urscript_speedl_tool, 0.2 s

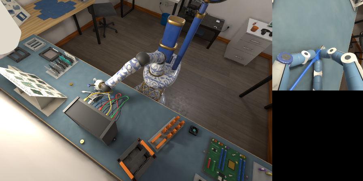R -292 937 633, -51 65 56, 43 -38 82, 13, tips 0 -14 144, 13 7 145, -12 8 144. Base. Camera 953, 6 85 52, 100 -7 0

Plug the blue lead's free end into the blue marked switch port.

speedl(in_tool([0.000, 0.000, 0.000, 0.00, 0.00, 0.00]), a=5)
rq_move(255)
set_thumb([0.000, 0.000, 0.000])
set_index([0.000, 0.000, 0.000])
set_middle([0.000, 0.000, 0.000])
set_base([0.000, 0.000, 0.00])
